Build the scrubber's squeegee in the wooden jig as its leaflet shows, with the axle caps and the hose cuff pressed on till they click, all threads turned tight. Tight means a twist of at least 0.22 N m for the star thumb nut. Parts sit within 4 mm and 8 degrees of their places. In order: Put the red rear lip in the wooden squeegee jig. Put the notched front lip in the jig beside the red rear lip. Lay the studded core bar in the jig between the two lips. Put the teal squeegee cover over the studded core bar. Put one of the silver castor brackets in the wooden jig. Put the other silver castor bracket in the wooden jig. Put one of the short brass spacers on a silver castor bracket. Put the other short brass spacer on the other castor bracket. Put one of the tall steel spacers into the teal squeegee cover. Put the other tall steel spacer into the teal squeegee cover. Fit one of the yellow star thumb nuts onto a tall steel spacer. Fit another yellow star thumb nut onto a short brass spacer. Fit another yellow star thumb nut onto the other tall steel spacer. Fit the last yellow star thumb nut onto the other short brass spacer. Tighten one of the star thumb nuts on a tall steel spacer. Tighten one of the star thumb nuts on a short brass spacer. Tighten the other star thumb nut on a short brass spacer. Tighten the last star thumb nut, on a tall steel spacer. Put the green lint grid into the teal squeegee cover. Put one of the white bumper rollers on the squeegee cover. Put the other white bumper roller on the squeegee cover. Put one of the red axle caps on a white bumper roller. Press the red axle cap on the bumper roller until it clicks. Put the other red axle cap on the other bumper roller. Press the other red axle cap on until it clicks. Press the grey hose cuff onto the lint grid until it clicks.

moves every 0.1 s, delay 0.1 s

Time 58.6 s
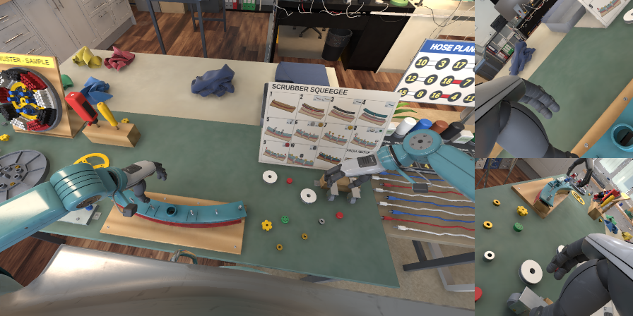C555 R582637321495600501401495514043t515517625i524575626m507575625e619573254 L439630314500600500469500405062t515492625i523415626m507415626e376576242

Rt500503500i500497500m500498500
Rt500500499m500498500
Rt500508498i500494499m499494499
R500507499t500501500i501500500m500499500
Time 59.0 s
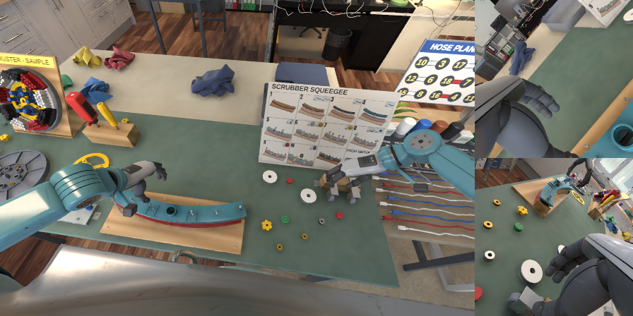C555 R582637321495600501401495514035t515521624i524571625m507571625e619573254 L439630314500600500469500405062t515492625i523415626m507415626e376576243

R500518497i500501500m500501500
R499526497
R499527498t500499500
R500519500
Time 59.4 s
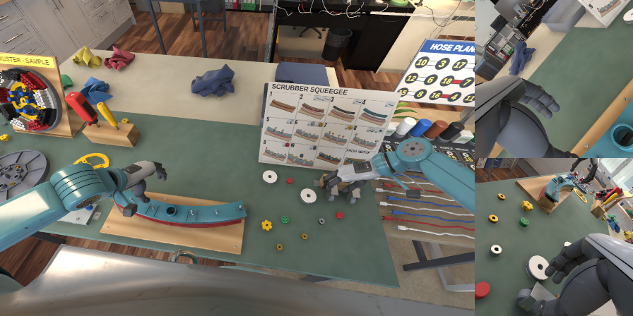C555 R581647320495600501401494514036t515521624i524572625m507572625e617577254 L439630314500600500469500405062t515492625i523415626m507415626e376576243

R500508500
hold
R500500500t500501500
Rt500505500i500495500m500495500
hold
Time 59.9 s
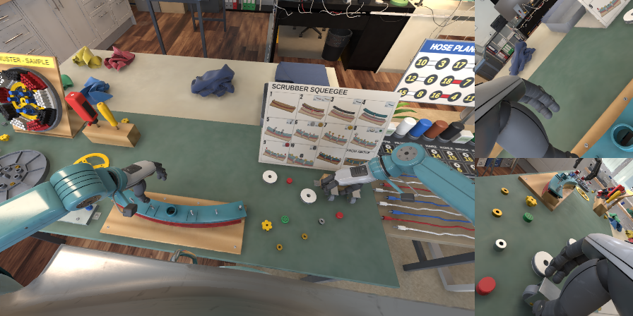C555 R581649320495600501401495514035t515522624i524572625m507572625e616578254 L439630314500600500469500405062t515492625i523415626m507415626e376576243

Rt500505500i500495500m500495500
Rt500504500i500495500m500495500
Rt500504500i500496500m500496500
Rt500499500i500499500m500499500
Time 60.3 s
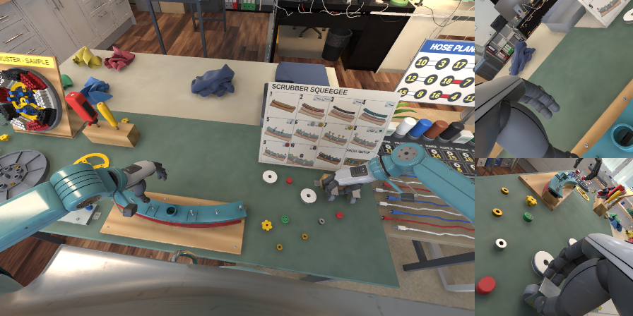C555 R581649320495600501401495514023t515528624i524565626m507565625e616578254 L439630314500600500469500405062t515492625i523415626m507415626e376576243

Rt501518494i499492497m499492496
Rt504534486i498484494m499485493
Rt505538482i497481493m499482491
hold
Rt504536483i497480493m499481492
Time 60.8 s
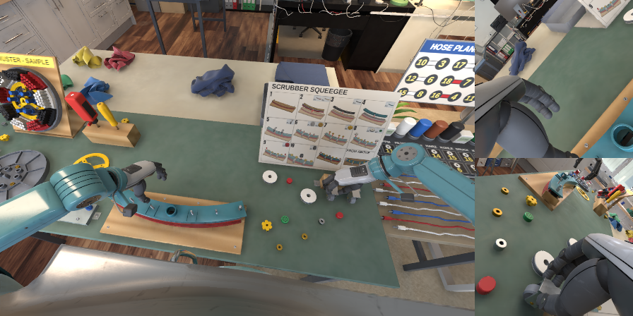C555 R581649320495600501401495514018t516531623i523564625m506564625e616578254 L439630314500600500469500405062t515492625i523415626m507415626e376576242

Rt504533485i498481493m499483492
Rt503529488i498484494m499485493
R500490500t502522492i498488496m499489495 L491500501500509500500
R498474500t501517495i498491497m500492497 L477498502500522500500
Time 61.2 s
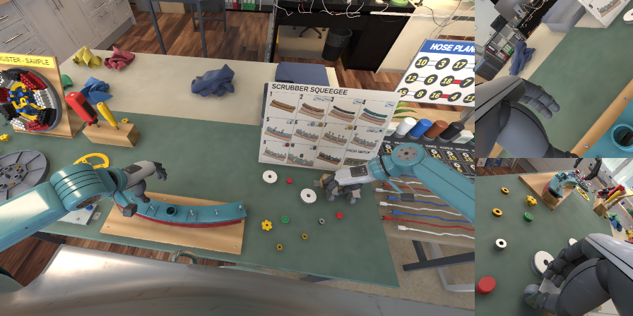C555 R581648320495600501401495514018t515530624i524563625m506563625e616577254 L438630314500600500464500407062t515492625i523415626m507415626e374573243

R494469499t501513496i499493498m500493498 L471497503500526500500e473429520
R489475496t501512497i499494498m500494498 L476496503500522500500e484440521
R487481495t501511497m500495498 L481497502499518500500e492450522
R486482496t501514496i499493498m500493497 L483498502499516500500e496468515
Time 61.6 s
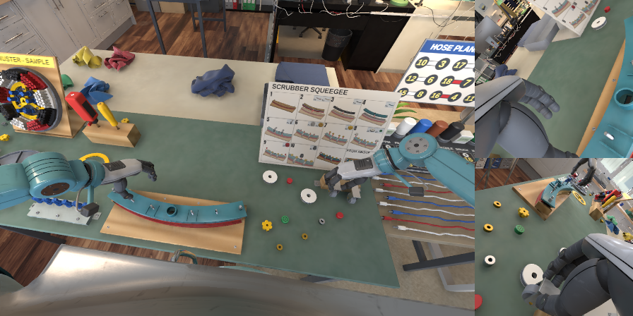C555 R577637319495600501401495514019t515529624i523563625m506564625e620573252 L427629315500600500435500424062t515492625i523415626m507415626e367547252

R484483496t502520494i499491497m499491496 L482498503500516500500
R479486495499499500500t502521493i499490497 L479498502500518500500
R475490493t502522493i499489497m499489496 L478497502500520500500e500508492
R473492492500499501500 L479497503500521500500e501512495
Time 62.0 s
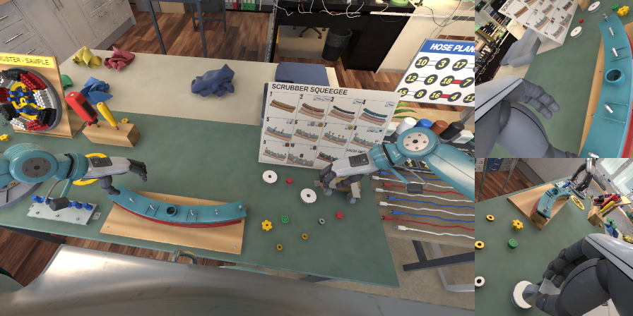C555 R569631317495600500401495513019t515530624i524563625m506563625e621572252 L419628316500600500418500443062t515492625i523415626m507415626e366545251

R470493491500498501500 L479497503500522500500e502512500
R461495489 L474497502500525500500e503512506
R450496487500498500500t501519494i498491497m500491496 L473497502500526500500e503512507
R446498485t501517495m500492497e488509513 L483498502500516500500e503509507
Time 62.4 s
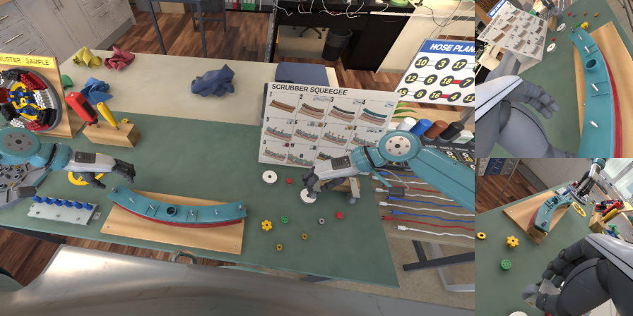C555 R552628312495600500401495511019t515530624i524563625m506563625e618574254 L408627318500600500403501474062t515492625i523415626m507415626e367551252

R445499486500499501500t501516496i499492498
R446499485500498501500t501515496m500493497 L500500499499501501500
R446500484i499493498
R446499485500498500500t501514496i499494498 L500501500500500500500
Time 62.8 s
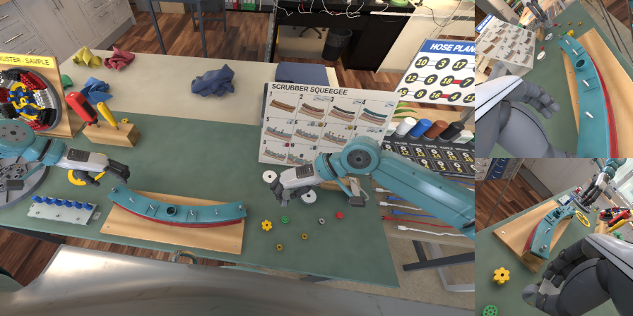C555 R529628306495600500401495509019t515529624i524563625m507563625e610579261 L407626318500600500402500479062t515492625i523415626m507415626e368552253

R446499485t501512497i499495498m499495498
R446499485t501510497 L500500500
R446500484501499501500i499495499
R446500484501498501500t501512497m500494498
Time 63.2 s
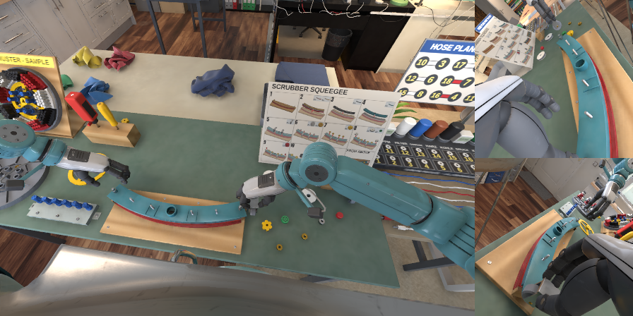C555 R506628299495600500400495507020t515529624i524563625m506563625e596586268 L407627318500600500402500479062t515492625i523415626m507415626e368552252

R446500485500498500500t502516495i499492498m500492497
R445500485500498500500t502517495
R446502485500498500500
R447506485500498501500t501515496m499493497
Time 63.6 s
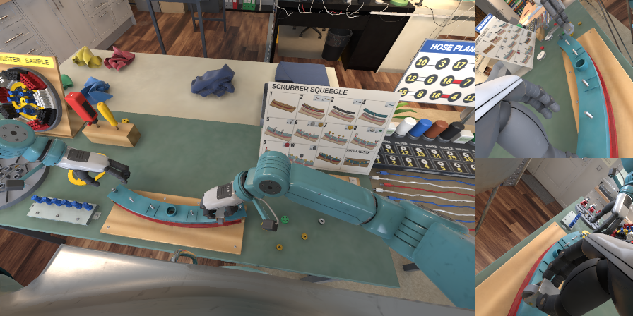C555 R483629293495600500400495504019t515529624i524563626m507563625e577591273 L407627318500600500402500479062t515492625i523415626m507415626e368552252

R450510486t501514496i499493498
R462516489
R476518493t501513497
R490512497
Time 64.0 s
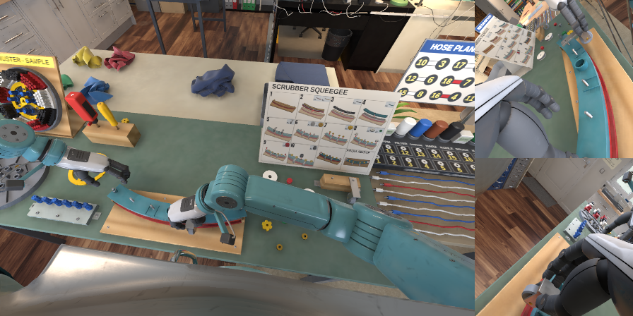C555 R466635288495600500400495503019t515529624i524563626m506563625e562595272 L407627318500600500402500479062t515492625i523415626m507415626e368552252

R498504499
hold
Rt501512496i499494498m500495498
R500501500501499499500t501511497i499495498
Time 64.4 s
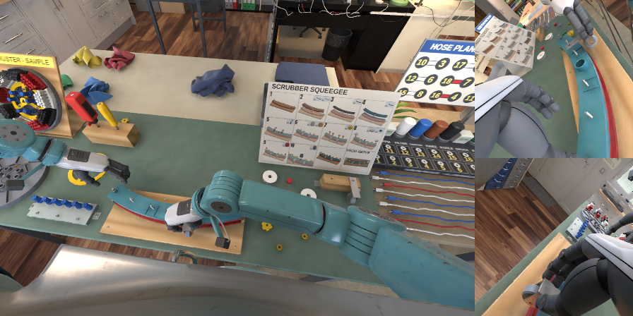C555 R465636288494600500400494503019t515529624i524563625m506563625e561595272 L407627318500600500402500479062t515492625i523415626m507415626e368552252

R499506500503499497500t501510497
R499510499504499496500t501514496i499494498m500494498
R499511499t501518495i499492498m500492497
R500509499t502520494i499491498m500491497
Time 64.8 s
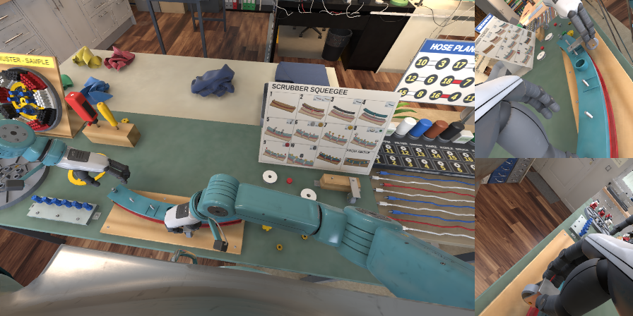C555 R465640288498600504400498501019t515529624i524563625m506563625e560595271 L407627318500600500402500479062t515492625i523415626m507415626e368552252

R500505500
Rt501518494m499491496
Rt501516495i499492497m499492496
Rt501513496i499493498m499493497
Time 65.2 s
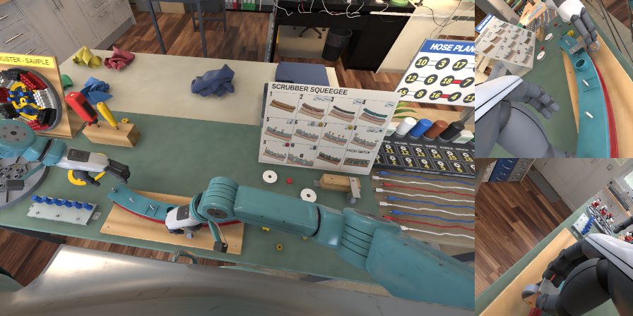C555 R465641288498600504400498501019t515529624i524563626m506563625e560596271 L407627318500600500402500479062t515492625i523415626m507415626e368552252

R500501500t501511497i499494498m500494498
R500505500t501513496
R500509500t501515496i499493498m500493497
R500510500
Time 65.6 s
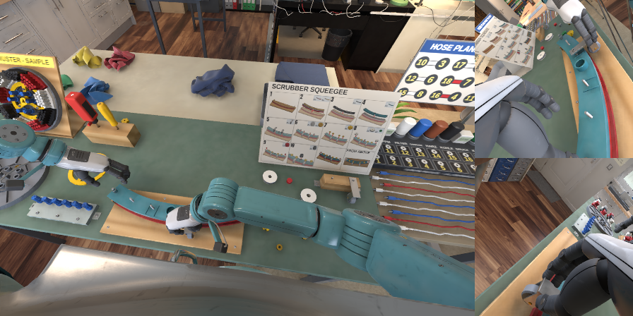C555 R465643288498600504400498501019t515529624i524563625m507563625e559596270 L407627318500600500402500479062t515492625i523415626m507415626e368552252

R500509500t501510497i499495498m500495498
R500506500t500503500i500499500m500499500
Rt500499500i500501500m500501500
Rt500499500i500502500m500502500
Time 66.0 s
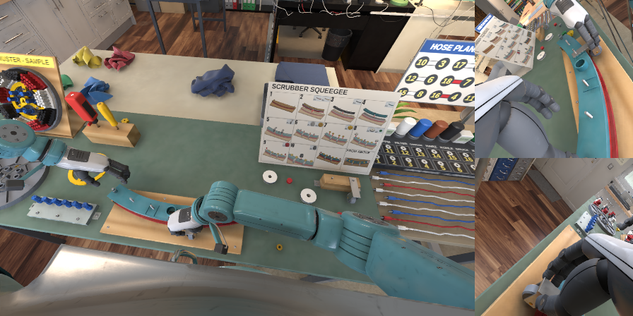C555 R465646288498600504400498501023t515527625i524565625m507565625e559597270 L407627318500600500402500479062t515492625i523415626m507415626e368552252

Rt500499500i500502500m500502500
Rt500498500i500503500m500503500
Rt500494500i500506500m500507500
Rt500495500m500506500
Rt500498500
Rm499501500
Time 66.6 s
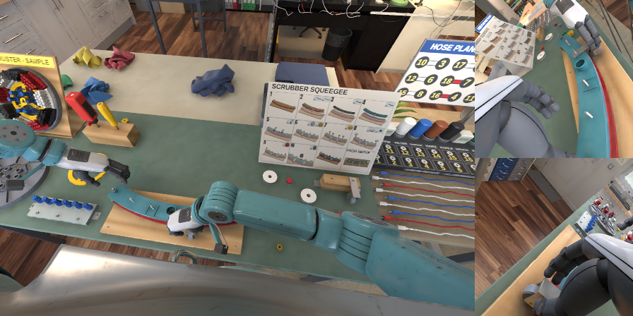C555 R465646288498600504400498501034t515522625i524570625m507571626e559597270 L407627318500600500402500479062t515492625i523415626m507415626e368552252

hold
hold
R503486500
R509474502t500499500i500501500
R526477507500501500500
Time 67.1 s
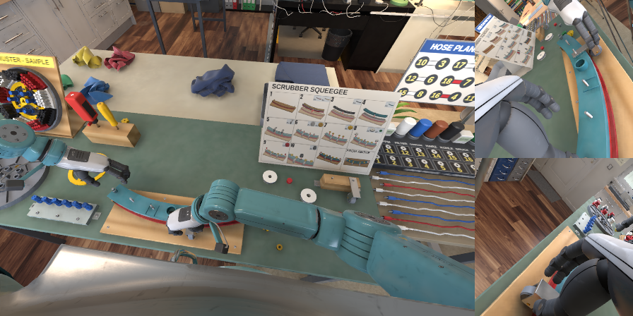C555 R467640288498600504400498501034t515522625i524571625m506572626e561595271 L407627318500600500402500479062t515492625i523415626m507415626e368552252

R543488510
R553495512499501500500
R554497513499502500500
R553499512
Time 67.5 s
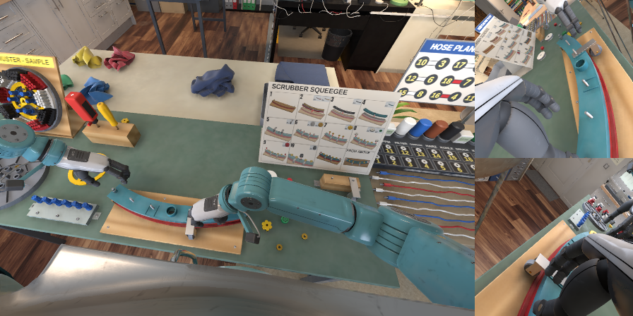C555 R487637293498600503400498504035t515522625i524572625m506572626e580593270 L407627318500600500402500479062t515492625i523415626m507415626e368552252

R553501512499501500500
R553501513499501501500
R554501513500502500500
R553501513500502500500
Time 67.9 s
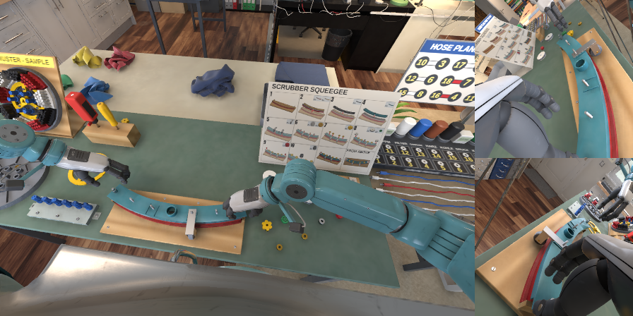C555 R510637298497600503400497506035t515522625i524572625m506572626e599587265 L407627318500600500402500479062t515492625i523415626m507415626e368552252

R553501512
R553501513499501500500
R553501513499502500500
R553500513
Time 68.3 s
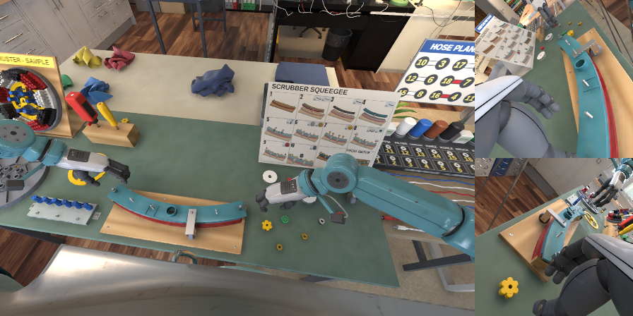C555 R532637303496600502400496508035t515522625i524572625m506572626e612580258 L407627318500600500402500479062t515492625i523415626m507415626e368552252

R554501512499501500500
R554501512499501500500
R553501512499502500500e516484488
R553501512
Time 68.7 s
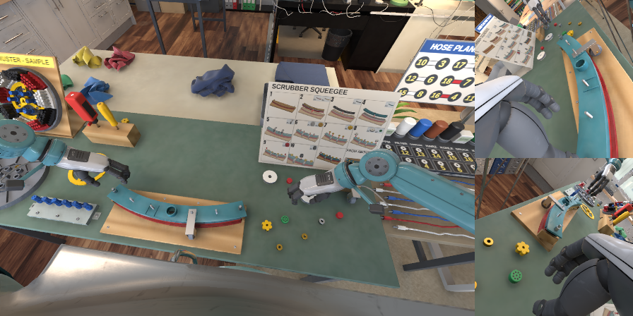C555 R555637308496600501401496510035t515522625i524572625m506572626e620573252 L407627318500600500402500479062t515492625i523415626m507415626e368552252

R553500513500501500500
R553501512500501500500
R553501512500502500500
R553501512
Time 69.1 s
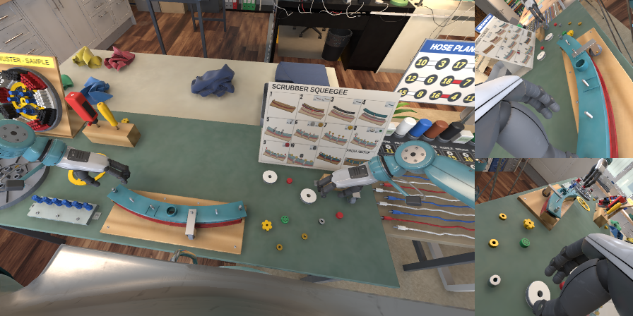C555 R578637314495600502401495512035t515522625i524572625m506572626e623570249 L407627318500600500402500479062t515492625i523415626m507415626e368552252

R552501512499501500500
R544500511499501500500
R534500508500501500500
R519500504
